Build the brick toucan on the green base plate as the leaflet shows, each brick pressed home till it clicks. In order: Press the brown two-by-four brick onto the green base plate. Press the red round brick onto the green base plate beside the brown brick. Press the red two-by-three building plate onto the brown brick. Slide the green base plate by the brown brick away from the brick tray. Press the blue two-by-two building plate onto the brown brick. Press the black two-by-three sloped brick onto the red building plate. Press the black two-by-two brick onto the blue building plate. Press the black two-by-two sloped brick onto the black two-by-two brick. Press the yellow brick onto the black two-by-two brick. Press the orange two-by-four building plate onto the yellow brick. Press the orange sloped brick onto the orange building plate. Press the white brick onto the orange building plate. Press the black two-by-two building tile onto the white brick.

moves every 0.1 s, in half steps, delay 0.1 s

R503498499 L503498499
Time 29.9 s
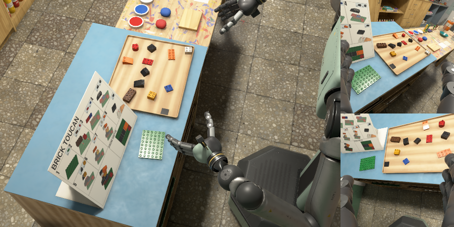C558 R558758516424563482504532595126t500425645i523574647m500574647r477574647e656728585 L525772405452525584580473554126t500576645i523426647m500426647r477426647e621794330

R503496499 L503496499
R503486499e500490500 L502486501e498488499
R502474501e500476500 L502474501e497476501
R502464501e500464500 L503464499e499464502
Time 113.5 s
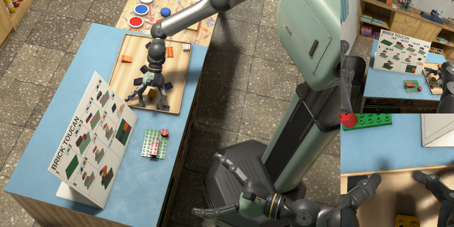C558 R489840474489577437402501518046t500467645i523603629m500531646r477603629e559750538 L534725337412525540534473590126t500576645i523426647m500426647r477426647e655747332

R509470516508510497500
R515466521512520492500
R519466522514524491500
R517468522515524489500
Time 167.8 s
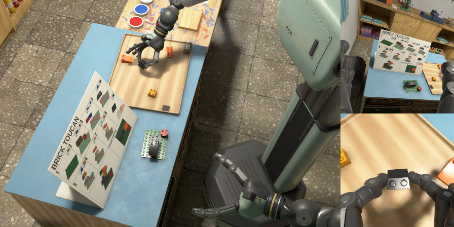C558 R479830524452574453430500571025t500479644i523584642m500522646r477583643e580742558 L534725337412525540534473590126t500576645i523426647m500426647r477426647e655747332

hold
hold
R510496480500496500500i500499501r500498501
R517494455500492500500
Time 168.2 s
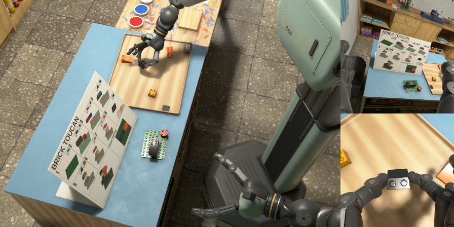C558 R479830523452574453429500571025t500479644i523578644m500522646r477581644e580741559 L534725337412525540534473590126t500576645i523426647m500426647r477426647e655747332

R525494435500488500500
R531492420500484500500
R535490410500480500500
R536490407500480500500
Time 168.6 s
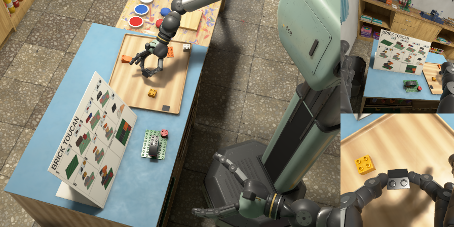C558 R484829511457574449424500565025t500479644i523578645m500522646r477579645e583743558 L534725337412525540534473590126t500576645i523426647m500426647r477426647e655747332

R535492404500480500500
R535490404500480500500
R534490406500482500500
R534490406500482500500e488514480
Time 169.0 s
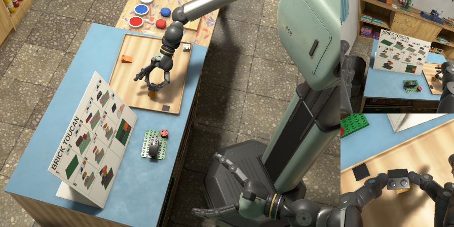C558 R493827487466574443414500551025t500479644i523578645m500522646r477579645e583746554 L534725337412525540534473590126t500576645i523426647m500426647r477426647e655747332

R527490401498480499500
R517490401498480499500
R506490402500480500500
R497490398500480500500
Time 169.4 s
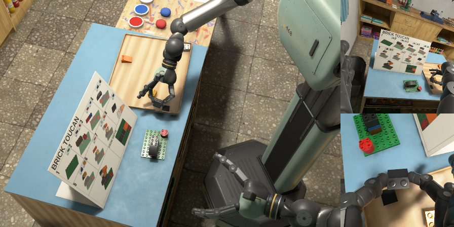C558 R498825466475574438408500538025t500479644i523578645m500521646r477579645e579750548 L534725337412525540534473590126t500576645i523426647m500426647r477426647e655747332

R491488400500480500500
R489488399500480500500
R491488402500480500500
R493490403500482500500
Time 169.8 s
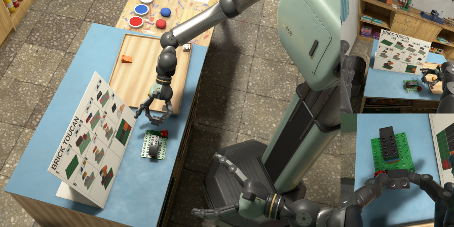C558 R496823443484574435403500524025t500479644i523578645m500522646r477579645e568755536 L534725337412525540534473590126t500576645i523426647m500426647r477426647e655747332

R492496415500484500500
R494504433500486500500
R496512460500492500500
R500516483
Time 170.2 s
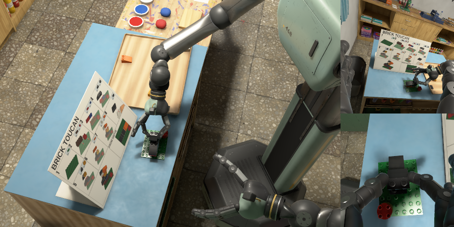C558 R494823426492574434401500513025t500479644i523578645m500522646r477579645e558756522 L534725337412525540534473590126t500576645i523426647m500426647r477426647e655747332

R501510498
hold
hold
hold
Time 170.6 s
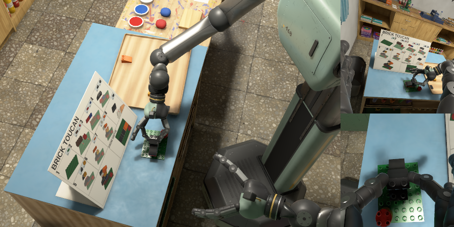C558 R494825425492574434401500512025t500479644i523578645m500522646r477579645e557757519 L534725337412525540534473590126t500576645i523426647m500426647r477426647e655747332

R503504503
R507510505
R507510505
R503504503
R502504501
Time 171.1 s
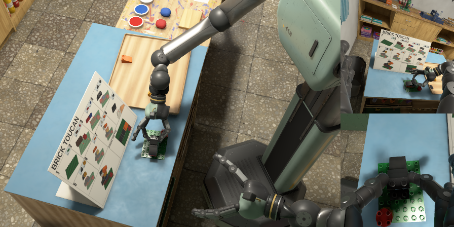C558 R495827426492574434401500513025t500479644i523578645m500522646r477579645e558757519 L534725337412525540534473590126t500576645i523426647m500426647r477426647e655747332

R500504500
R500502500
hold
hold
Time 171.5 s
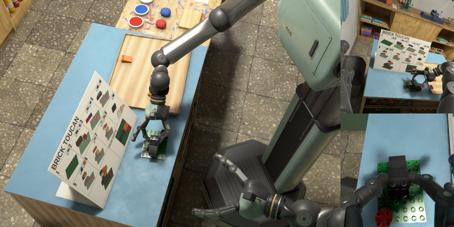C558 R495828425492574434401500513025t500479644i523578645m500521646r477579645e557757519 L534725337412525540534473590126t500576645i523426647m500426647r477426647e655747332

R501498503t500526488m500460478
R502496501t500528487m500458476
R502496501r500499500
R503496503
R503500503
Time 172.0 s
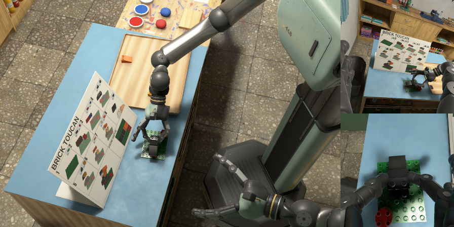C558 R495828425492574434401500513024t500479644i523578645m500521646r477578645e557757519 L534725337412525540534473590126t500576645i523426647m500426647r477426647e655747332

R501504503
R502508501
R501514503
R501520503502500501500
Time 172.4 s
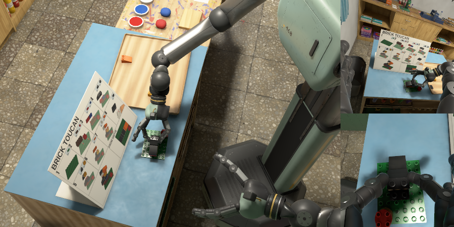C558 R495828426492574433401500512024t500479644i523578645m500521646r477578645e558757519 L534725337412525540534473590126t500576645i523426647m500426647r477426647e655747332

R501524503
R501522503
R501520503
R501510503
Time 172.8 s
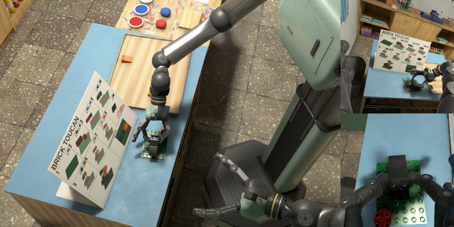C558 R495829425491574433401499512024t500479644i523578645m500521645r477578645e557757518 L535725337412525540534473590126t500576645i523426647m500426647r477426647e655747332

R501502503
R501500503
hold
hold
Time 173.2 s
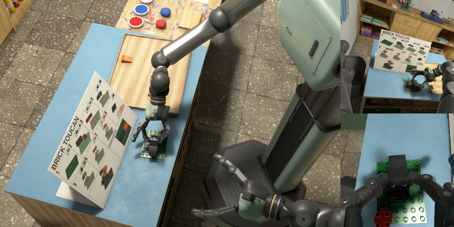C558 R495829425492575434401500512024t500479644i523578645m500521646r477578645e558757518 L534725337412525540534473590126t500576645i523426647m500426647r477426647e655747332

hold
R503500503t500522491m500467485
R503498503t500508498m500488497
Rt500499500m500499500
R501498503m500500499
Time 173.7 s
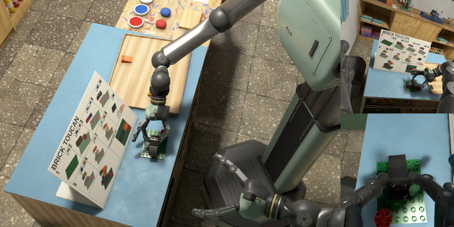C558 R495829426491575434401500512025t500479644i523578645m500522646r477578645e558757519 L534725337412525540534473590126t500576645i523426647m500426647r477426647e655747332

R502496501t500499499m500500499
Rm500500499
R500492500t500498500m500502500
R499486502t500492500i500508496m500506500r500508496
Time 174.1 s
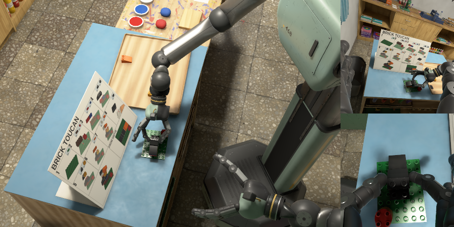C558 R495829426492575434401500513030t500476644i523578645m500524646r477578645e558757519 L534725337412525540534473590126t500576645i523426647m500426647r477426647e655747332

R500478504t500489501i500515491m500508501r500515491
R503474508t500492501i500519488m500505501r500516490
R510470525i500515490r500515490
R517472545500502500500t500499500i500511492r500511492
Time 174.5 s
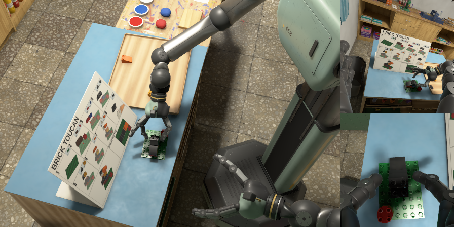C558 R495824427491575434401500513045t500468645i523593636m500531647r477592637e558757520 L534725337412525540534473590126t500576645i523426647m500426647r477426647e655747332

R525488570500506500500i500507495
R529502586500508500500r500504496
R528510594498508499500i500502498r500503498
R523514597498510499500
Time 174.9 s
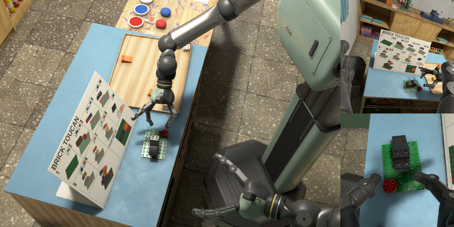C558 R500822442488575435401500517045t500467645i523602630m500531647r477601630e565755532 L534725337412525540534473590126t500576645i523426647m500426647r477426647e655747332

R510516596500510500500e531476559
R495514597500510500500
R479512593500508500500
R471512592500508500500
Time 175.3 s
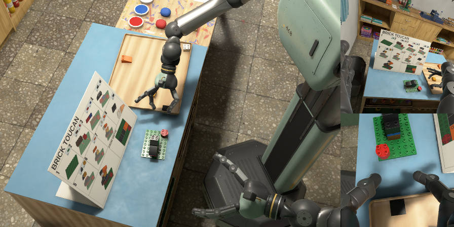C558 R500825463484575436403500524045t500467645i523602629m500531647r477603629e573750545 L534725337412525540534473590126t500576645i523426647m500426647r477426647e655747332

R467510592500510500500
R466510588502510501500
R470512578502508501500
R477514564500506500500
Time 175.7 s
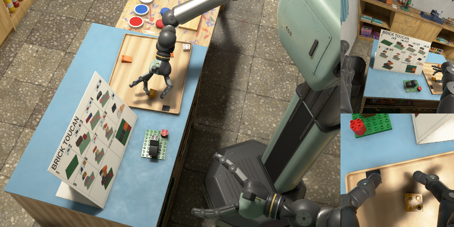C558 R493828482480575437405500531045t500467645i523602629m500531647r477602629e572746551 L534725337412525540534473590126t500576645i523426647m500426647r477426647e655747332

R485514544500504500500
R491514522
R496508509
R501502503
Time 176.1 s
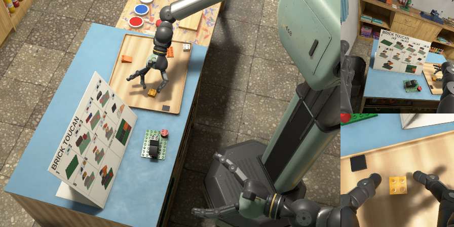C558 R489831490478575438406500533045t500467645i523602629m500531647r477602629e570744552 L534725337412525540534473590126t500576645i523426647m500426647r477426647e655747332

hold
hold
R502514501
R502528501
R503536499
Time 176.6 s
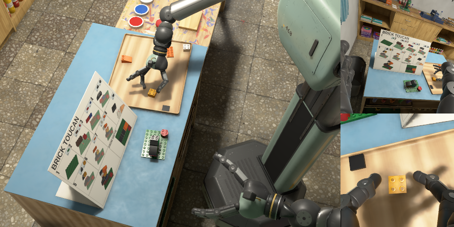C558 R489832491478575438406500533045t500467645i523602629m500531647r477602629e570745551 L534725337412525540534473590126t500576645i523426647m500426647r477426647e655747332

R500532500500502500500
R503526499
R502518501
hold
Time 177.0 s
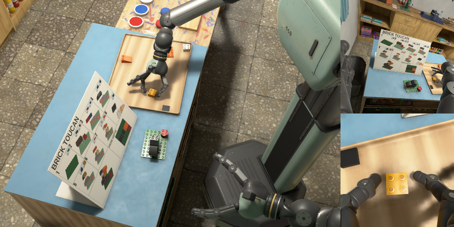C558 R490840490478575438406500533045t500467645i523602629m500531647r477602629e568747548 L534725337412525540534473590126t500576645i523426647m500426647r477426647e655747332

hold
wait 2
Rt500503500m500496500
Rt500505500m500495500
Rm500495500
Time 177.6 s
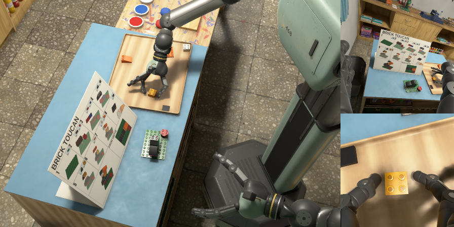C558 R489841490478575438406500533045t500467645i523602629m500531647r477602629e568748547 L534725337412525540534473590126t500576645i523426647m500426647r477426647e655747332

Rt500505500m500495500
Rt500505500m500495500
Rt500505500m500495500
Rt500505500m500495500
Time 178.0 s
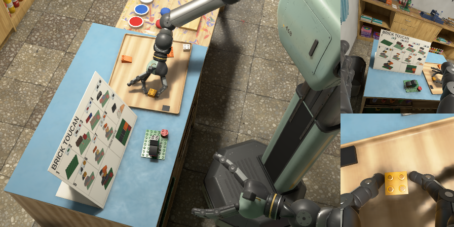C558 R489841490478575438406500533034t500472645i523602629m500525647r477602629e568747547 L534725337412525540534473590126t500576645i523426647m500426647r477426647e655747332

Rt500505500m500494500
Rt500507498i500498502m500488496r500499501
Rt500514495i500496504m500477490r500496503
Rt500521491i500494505m500468484r500493506
Ri500494505r500493505
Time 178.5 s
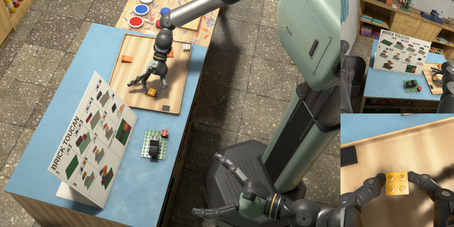C558 R489841490478575438406500534026t500477645i523600631m500520646r477600632e568747547 L534725337412525540534473590126t500576645i523426647m500426647r477426647e655747332

R502496501t500521491i500494505m500468485r500494505
R502488501t500521492i500494505r500494505
R502480501i500493505r500493505
R500470500
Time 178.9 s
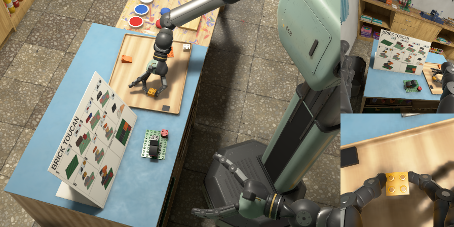C558 R490840490478575438406500533025t500477644i523595636m500520646r477594636e568747548 L534725337412525540534473590126t500576645i523426647m500426647r477426647e655747332

R502462501
R502458501i500497502r500496502
R503464499i500496502r500496502
Rr500496502
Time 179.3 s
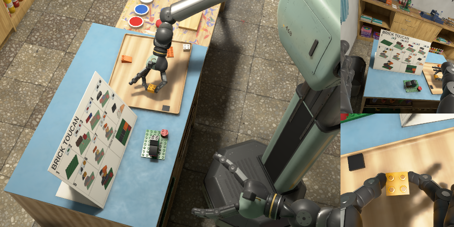C558 R489831490478575438406500534025t500477644i523588640m500520646r477587641e570745551 L534725337412525540534473590126t500576645i523426647m500426647r477426647e655747332

Rr500495502
Ri500496502r500495502
Ri500496502r500495502
R506496490500498500500i500496502r500496502
R516490470500496500500
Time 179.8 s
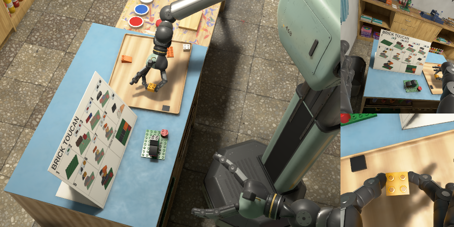C558 R489831490478575438406500534025t500477644i523583643m500520646r477580644e571745552 L534725337412525540534473590126t500576645i523426647m500426647r477426647e655747332

R528486444500494500500i500497501
R536482424500492500500
R541478411500490500500
R544478401500488500500
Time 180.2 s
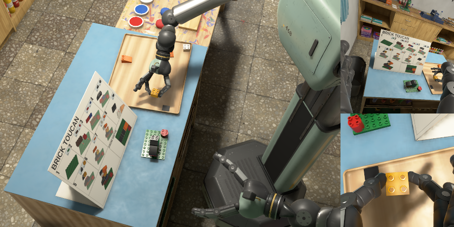C558 R494828479481575437404500529025t500477644i523579645m500520646r477578645e573747551 L534725337412525540534473590126t500576645i523426647m500426647r477426647e655747332

R535476398500488500500
R520474394500490500500
R498472394498490499500
R481472394498488499500
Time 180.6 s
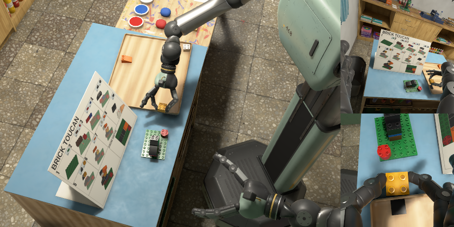C558 R502823457486576436402500522025t500477644i523578645m500520646r477578645e572751544 L534725337412525540534473590126t500576645i523426647m500426647r477426647e655747332

R471476407500490500500
R473484421500492500500
R480496445500494500500
R490508470
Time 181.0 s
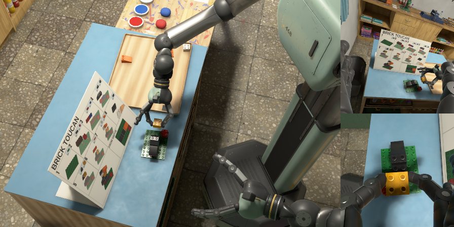C558 R497819438491575435401501515025t500477644i523578645m500520646r477578645e561755529 L534725337412525540534473590126t500576645i523426647m500426647r477426647e655747332

R499512491
R501506498
R502500501499500502500
hold
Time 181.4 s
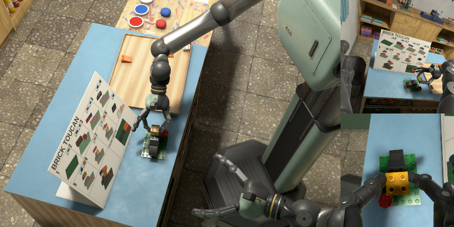C558 R495820432492575435401501513025t500477644i523578645m500520646r477578645e559755525 L534725337412525540534473590126t500576645i523426647m500426647r477426647e655747332

R501500503
R501504503
R503510503
R504516501500498500500
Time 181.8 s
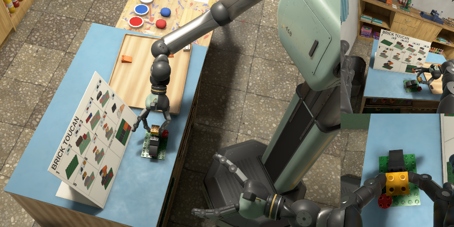C558 R495821432491575435401500513025t500477644i523578645m500520646r477578645e559755525 L534725337412525540534473590126t500576645i523426647m500426647r477426647e655747332

R504520501
R502518501
R500516500
R500512500
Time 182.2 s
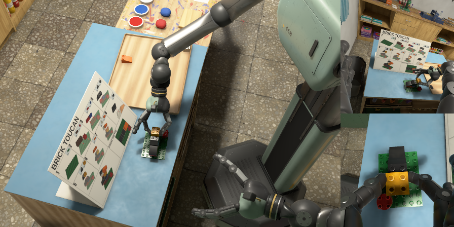C558 R496825432492575435401500512025t500477644i523578645m500520646r477578645e559756524 L534725337412525540534473590126t500576645i523426647m500426647r477426647e655747332

R502510501
R502508501
R502508501
hold
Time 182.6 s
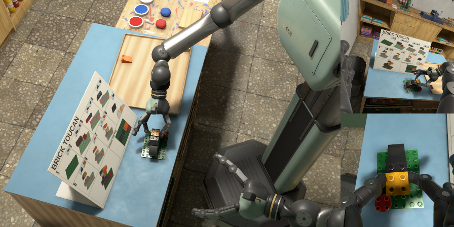C558 R495828432492575435401500512025t500477644i523578645m500520646r477578645e559756523 L534725337412525540534473590126t500576645i523426647m500426647r477426647e655747332

R502502501
hold
hold
R501506503t500524490i500499500m500463481
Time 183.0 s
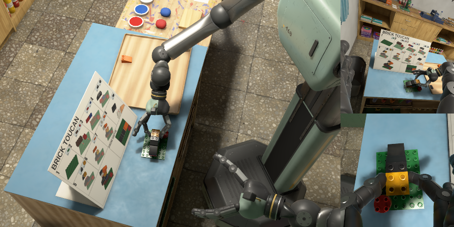C558 R495829432492575435401500512025t500477644i523578645m500520646r477578645e559756523 L534725337412525540534473590126t500576645i523426647m500426647r477426647e655747332

R502512501t500528487m500458476
R502514501t500529487m500457475
R501514503
hold
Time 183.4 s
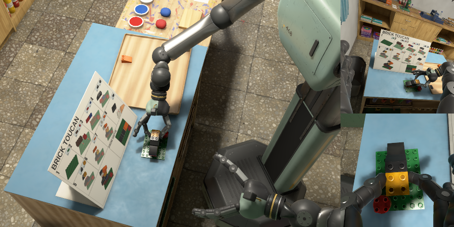C558 R495830431492575434401500512024t500478644i523577645m500520646r477578645e559757522 L534725337412525540534473590126t500576645i523426647m500426647r477426647e655747332

hold
R501508503
R503502503
R503500503
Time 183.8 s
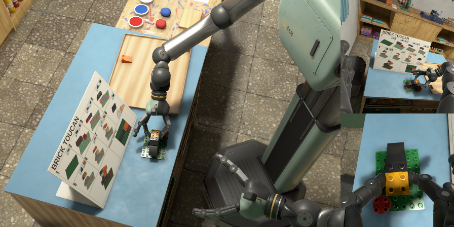C558 R495830432492575434401500512024t500478644i523577645m500520646r477578645e559757522 L534725337412525540534473590126t500576645i523426647m500426647r477426647e655747332

hold
hold
R501500503t500522491m500466483
R502498501t500508498m500487496
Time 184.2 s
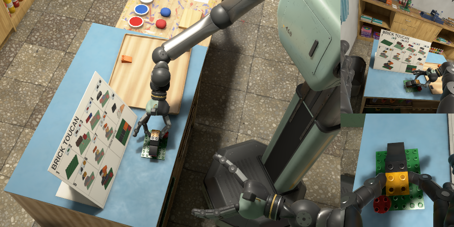C558 R495829432492575434401500512024t500478644i523577645m500520646r477578645e559757522 L534725337412525540534473590126t500576645i523426647m500426647r477426647e655747332

Rt500499500m500500501
R501498503m500501500
R501496503t500499500
Rm500500499
R502492501t500498499i500502499m500502499r500502499
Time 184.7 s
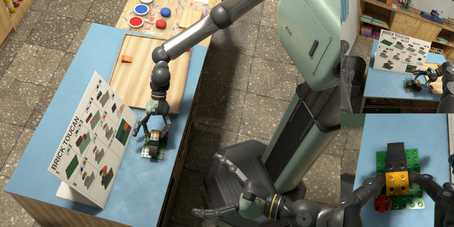C558 R495829432492575435401500512029t500475645i523577645m500523647r477578645e559757523 L534725337412525540534473590126t500576645i523426647m500426647r477426647e655747332

R502484501t500493500i500509496m500507500r500509495
R501472503t500490500i500516491m500510500r500514492
R501460503t500493500i500514492m500507500r500514492
R501454503t500497500i500513492m500503500r500513492e492490514
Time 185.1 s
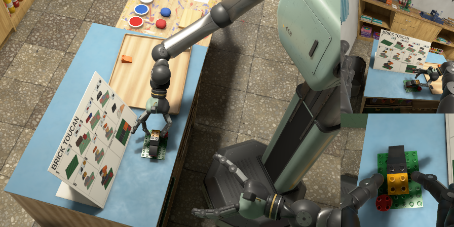C558 R495825432492575435401500512043t500469645i523588640m500530647r477587640e559756523 L534725337412525540534473590126t500576645i523426647m500426647r477426647e655747332

R501458503i500509493r500510493e491490513
R502472501i500508494r500509493
Ri500504496
hold
